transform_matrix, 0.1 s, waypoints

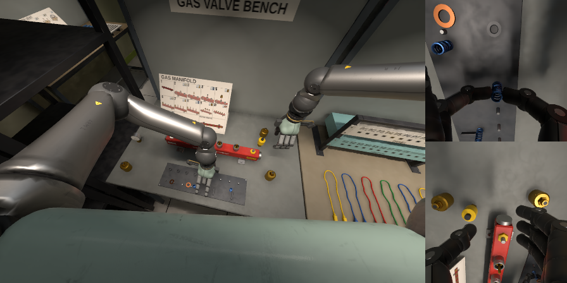R 517 -291 178, -1 1 -100, -100 -2 1, 55, tips 0 -37 144, 23 35 146, 0 36 147, -23 36 147. L 376 35 36, 0 -1 -100, 96 -29 0, 10, tips 0 16 128, 23 -93 137, 0 -12 130, -23 -91 139. Base. Head 2 57. Camera 126 1 747, 54 2 -84, 4 -100 0
right matrix: 0.016 -1.000 -0.007 0.517 -1.000 -0.017 0.009 -0.291 -0.010 0.007 -1.000 0.178; gripper: 0.055; thumb: 0.000 -0.037 0.144; index: 0.023 0.035 0.146; middle: 0.000 0.036 0.147; ring: -0.023 0.036 0.147
left matrix: 0.292 0.956 0.001 0.376 0.956 -0.292 -0.006 0.035 -0.006 0.002 -1.000 0.036; gripper: 0.010; thumb: 0.000 0.016 0.128; index: 0.023 -0.093 0.137; middle: 0.000 -0.012 0.130; ring: -0.023 -0.091 0.139
base: 0.000 0.000 0.000
head: 0.043 0.995

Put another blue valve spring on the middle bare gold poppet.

right matrix: 0.015 -1.000 -0.008 0.517 -1.000 -0.015 0.010 -0.291 -0.010 0.008 -1.000 0.178; thumb: 0.000 -0.038 0.144; middle: 0.000 0.037 0.147
left matrix: 0.293 0.956 0.001 0.393 0.956 -0.293 -0.002 0.030 -0.002 0.002 -1.000 0.074; gripper: 0.000; thumb: 0.000 0.014 0.127; index: 0.023 -0.094 0.136; middle: 0.000 -0.009 0.129; ring: -0.023 -0.094 0.136
head: 0.044 0.990
